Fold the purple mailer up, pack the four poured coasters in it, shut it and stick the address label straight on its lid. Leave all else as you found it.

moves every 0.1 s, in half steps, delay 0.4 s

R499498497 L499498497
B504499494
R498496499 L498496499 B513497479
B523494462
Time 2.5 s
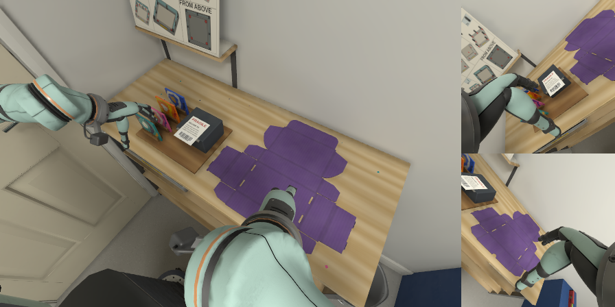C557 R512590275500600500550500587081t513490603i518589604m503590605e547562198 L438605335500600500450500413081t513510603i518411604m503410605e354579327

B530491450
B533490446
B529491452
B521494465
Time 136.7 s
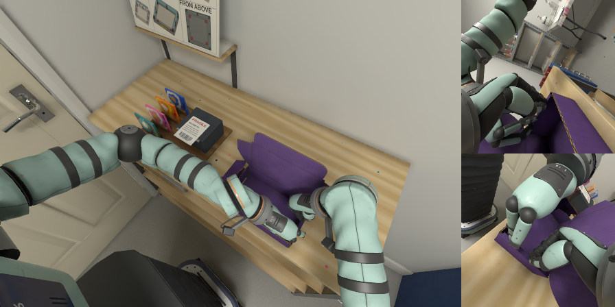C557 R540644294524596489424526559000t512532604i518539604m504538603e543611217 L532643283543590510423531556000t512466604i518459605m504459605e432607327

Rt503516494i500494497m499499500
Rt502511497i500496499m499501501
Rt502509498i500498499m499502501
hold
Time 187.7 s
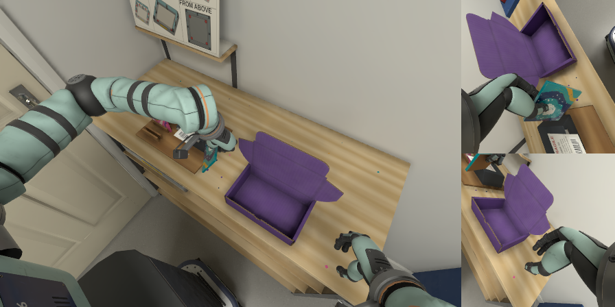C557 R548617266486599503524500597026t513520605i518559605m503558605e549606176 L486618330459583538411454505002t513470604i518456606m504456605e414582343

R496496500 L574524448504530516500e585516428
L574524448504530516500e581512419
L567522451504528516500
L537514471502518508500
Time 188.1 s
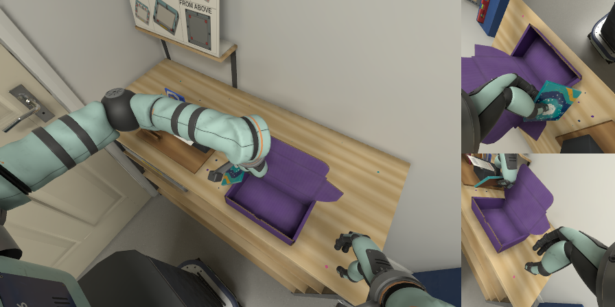C557 R548617266486599503523500597026t513520605i518559605m503558605e549606176 L504624318458575550422441523002t513470604i518456606m504456605e436584333

hold
L495498504m500508497
hold
L497502501500500500500
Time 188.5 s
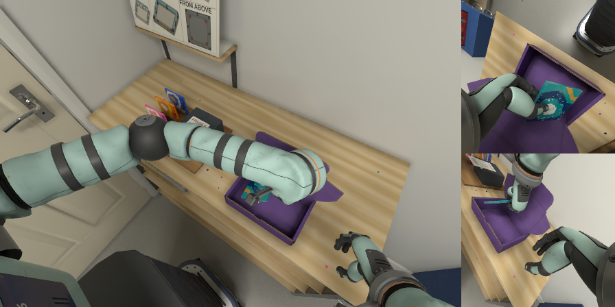C557 R548617266486599503523500597026t513520605i518559605m503558605e549606176 L520629307459567562438430535002t513470604i518456606m504456604e455586316

L498524499502504504500
L498548499506508506500
L498558499505510507500
L496556500503508506500
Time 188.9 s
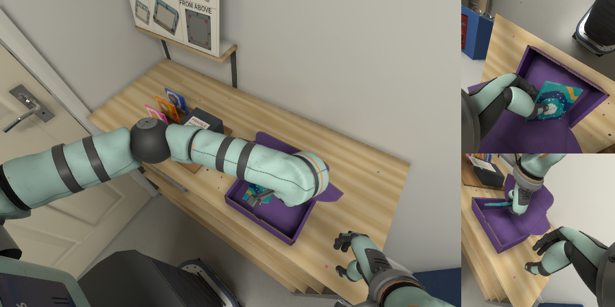C557 R548617266486599503523500597026t513520605i518559605m503558605e549606176 L520630308461568562438431536002t513470604i518456606m504456605e456586314

L497546498502506504500
L499534497
L500522496
L503514495
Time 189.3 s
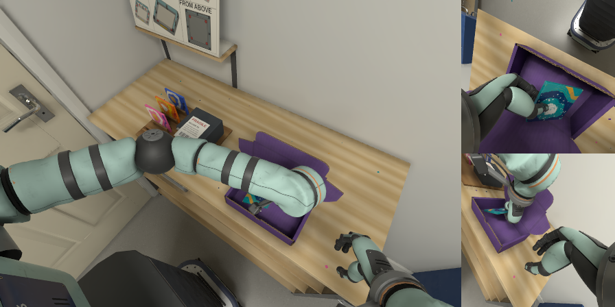C557 R548617266486599503524500597026t513520605i518559605m503558605e549606176 L521641308461564566444426537002t513470604i518456606m504456605e457591311

L503510495
L502508497
hold
hold
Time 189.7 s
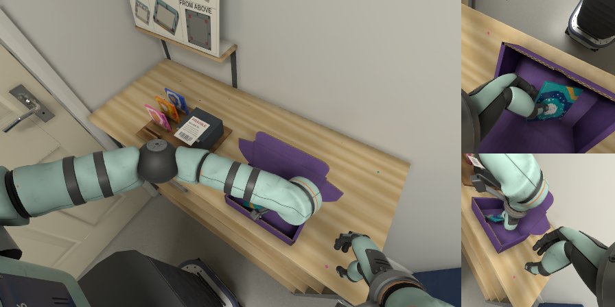C557 R548617266486599503523500597026t513520605i518559605m503558605e549606176 L521648307461563568445425538002t513470604i518456606m504456605e457596308

hold
hold
hold
L495496501
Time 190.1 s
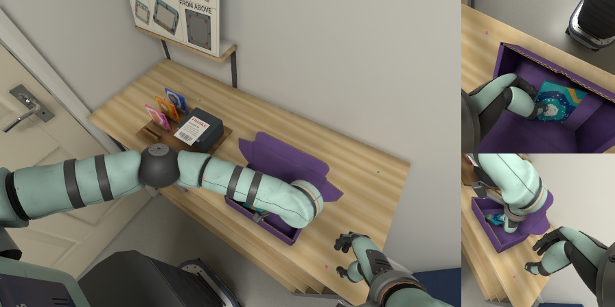C557 R548617266486599503523500597026t513520605i518559605m503558605e549606176 L522650307461563568445425538002t513470604i518457606m504455606e458596305

Lt504476489m500509495
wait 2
L495496501499500497500t502486495i499510496m500505497
L492496502499500495500t500499500i500501500m500501500
L492500502493500492500t500501500i500499500m500499500
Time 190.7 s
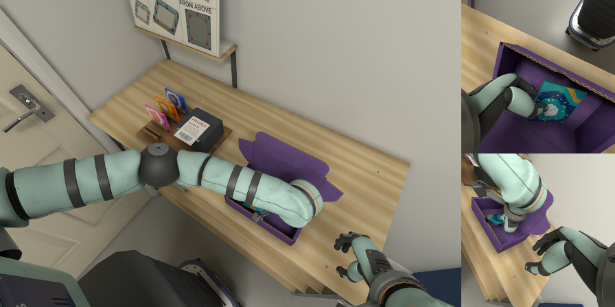C557 R548617266486599503523500597026t513520605i518559605m503558605e549606176 L522650307461563568445425538002t513470604i518457606m504455606e458596306

L495504501489500487500t500502500i500499500m500499500
L495508501489500482500t500502499i500498499m500498499
L494510503488500481500t501501499i500495500m500497499
L494510503488500481500t501505500i500488499m500490500
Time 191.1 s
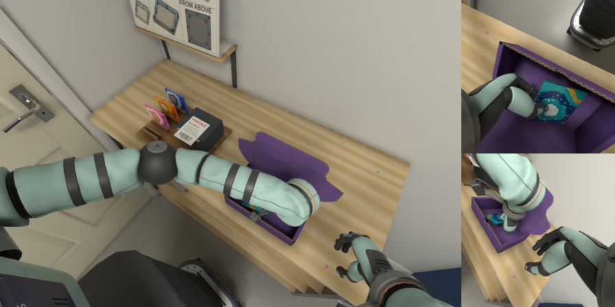C557 R548617266486599503523500597026t513520605i518559605m503558605e549606176 L521650307464566566442428540005t512471604i518455606m504454606e456597309

L494510503488500481500t502511500i500481497m500487500
L494508503488500481500t502518500i500475494m500484500
L496504500486500480500t500511500i499476494m500487500
L500502496486500480500t499504500i500491500m500491500
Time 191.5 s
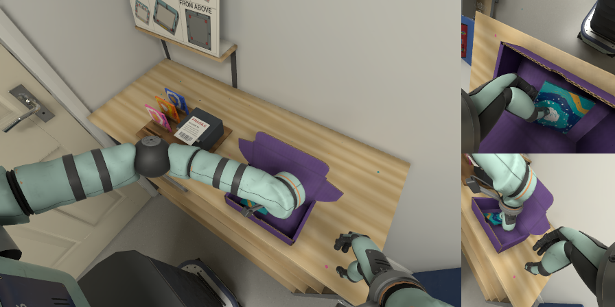C557 R548617266486599503523500597026t513520605i518559605m503558605e549606176 L521653308472574561434439545011t512476604i518453607m504452605e451600313

L504502493488500481500i500499502m500494499
L508502493488500484500i500502503
L512502491489500487500t500499500i500499503m500500499
L513502489491500488500m500502500
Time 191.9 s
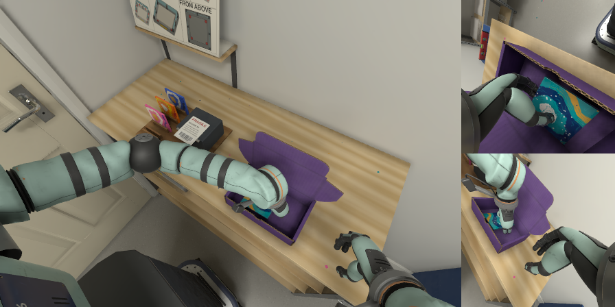C557 R548617266486599503523500597026t513520605i518559605m503558605e549606176 L521655308484583553427454550045t513490604i517431601m504435606e444605318

L513496489493500489500i501495502
L507482492494500490500i501493502
L500462496494498490500
L487432502494488490500i500500499
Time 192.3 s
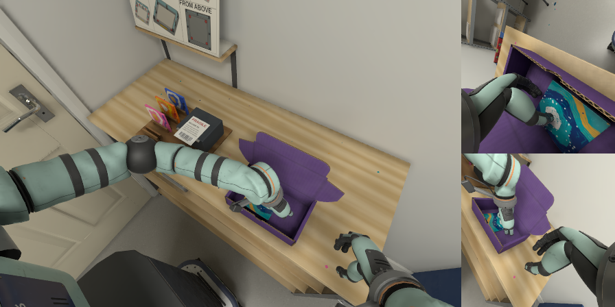C557 R548617266486599503523500597026t513520605i518559605m503558605e549606176 L524656306494589545422467553042t513489604i517437604m504431605e440608320

L474410508494478490500i500503499
L461418517496472491500
L447438528497466494500
L440460537499464495500
